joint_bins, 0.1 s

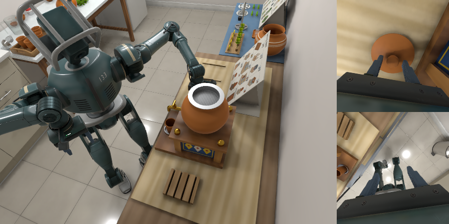R joints 134 43 -102 122 -54 90 -104, 320 -140 308, 0 1 -100, -1 -100 -1, 74. L joints 90 114 -106 126 -99 77 49, 232 475 58, 0 0 -100, 59 -81 0, 52. Torso joints 386. Base. Camera 859 -34 955, -56 29 -78, 55 83 -9

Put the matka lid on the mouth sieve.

128 128 128 128 128 128 128 173 128 128 127 128 127 127 128 121 128 128 128 128
